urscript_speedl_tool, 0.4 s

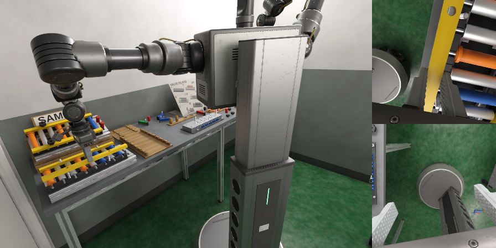R 431 102 1117, 0 100 0, 92 0 -40, 110. L -435 394 668, 0 100 0, -69 0 73, 19. Base. Camera 525, -3 38 93, 100 7 0

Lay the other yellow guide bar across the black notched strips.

speedl(in_tool([0.000, 0.000, 0.000, 0.00, 0.00, 0.00]), a=5) # right
rq_move(0) # right
speedl(in_tool([0.001, 0.000, 0.009, 0.00, -0.01, -0.01]), a=5) # left
rq_move(255) # left
set_base([0.000, 0.000, 0.000])
